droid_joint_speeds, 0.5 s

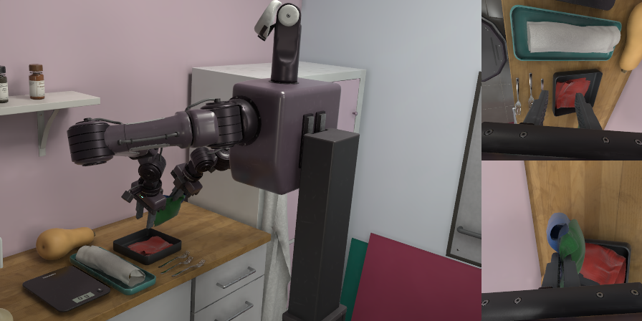R joints 21 27 -46 107 -22 -74 -19, 536 -73 1059, 61 0 -79, -79 -2 -61, 5. L joints 78 62 -100 127 -55 -30 55, 417 164 1073, 35 -17 -92, 94 3 35, 40. Torso joints 941. Base. Camera -739 1156 1708, 60 -75 -27, -77 -64 6

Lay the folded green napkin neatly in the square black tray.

[0.17, -0.14, -0.17, -0.17, 0.08, -0.02, 0.01, 0.95, 0.00, 0.00, 0.00, 0.00, 0.00, 0.00, 0.00, 0.64, 0.000, 0.000, 0.000, 0.000]
